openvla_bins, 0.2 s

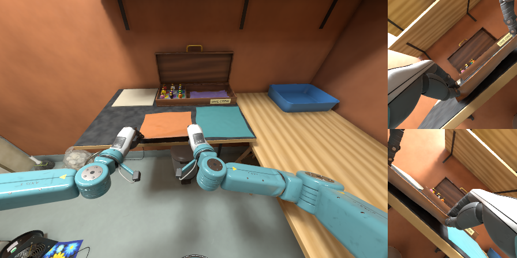R -11 25 535, -14 5 99, -14 -99 3, 0, tips 15 42 125, 21 52 126, 4 51 126. L -219 34 524, 6 3 100, -5 100 -3, 0, tips 15 -41 125, 23 -49 125, 4 -48 125. Base. Head -3 43. Camera 427, 0 -73 -68

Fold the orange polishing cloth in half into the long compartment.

128 122 126 128 128 128 0 128 128 128 128 128 128 128 128 128 128 122 126 128 128 128 0 128 128 128 128 128 128 128 128 128 128 128 128 128 128
